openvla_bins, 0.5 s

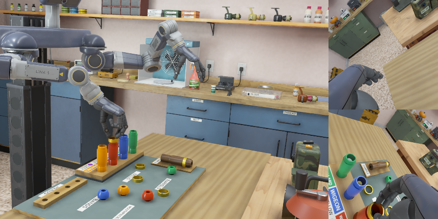R -179 85 1251, -2 98 22, 98 -3 19, 15, tips 15 32 125, 24 62 125, 6 62 126, -10 40 66, -22 39 60. L 105 -139 1558, -6 97 22, -95 -13 30, 96, tips 15 12 123, 21 -106 124, 4 -106 125, -13 -107 122, -28 -104 102. Base. Camera 511, 6 -97 -22

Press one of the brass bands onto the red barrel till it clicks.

127 140 131 128 128 128 43 128 128 128 128 128 128 128 128 128 128 128 128 128 128 128 128 128 128 128 128 128 255 128 128 128 128 128 128 128 128 128 128 128 128 128 128 128 128 128 128
